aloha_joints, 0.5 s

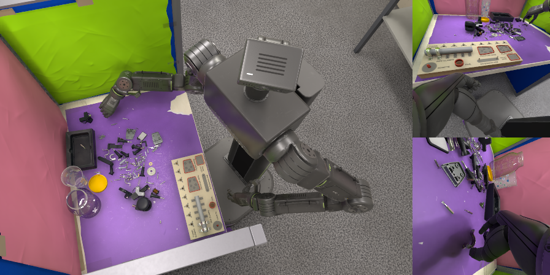R joints -12 12 41 91 50 -55 -92, 368 -501 29, 26 -42 -87, 85 52 0, 20, tips 13 16 105, 13 62 106, 6 36 62, -9 34 56, -18 34 49. L joints -48 41 -17 126 45 -42 19, 120 126 42, -48 -49 -73, -88 30 38, 81, tips 13 10 103, 18 -89 104, 3 -90 105, -11 -90 102, -24 -88 86. Torso joints 806. Base. Camera 457 249 1385, -25 -26 -93, -79 61 4
[-0.841, 0.720, -0.301, 2.202, 0.788, -0.739, 0.333, 1.00, 0.013, 0.010, 0.103, 0.018, -0.089, 0.104, 0.003, -0.090, 0.105, -0.011, -0.090, 0.102, -0.024, -0.088, 0.086, -0.216, 0.214, 0.715, 1.582, 0.873, -0.955, -1.612, 0.25, 0.013, 0.016, 0.105, 0.013, 0.062, 0.106, 0.006, 0.036, 0.062, -0.009, 0.034, 0.056, -0.018, 0.034, 0.049, 0.806, 0.000, 0.000, 0.000]

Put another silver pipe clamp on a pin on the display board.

[-0.840, 0.720, -0.301, 2.202, 0.787, -0.740, 0.333, 1.00, 0.013, 0.010, 0.103, 0.018, -0.089, 0.104, 0.003, -0.090, 0.105, -0.011, -0.090, 0.102, -0.024, -0.088, 0.086, -0.210, 0.242, 0.684, 1.492, 0.918, -0.890, -1.655, 0.24, 0.013, 0.018, 0.105, 0.013, 0.060, 0.106, 0.006, 0.036, 0.062, -0.009, 0.033, 0.056, -0.018, 0.034, 0.049, 0.806, 0.000, 0.000, 0.000]
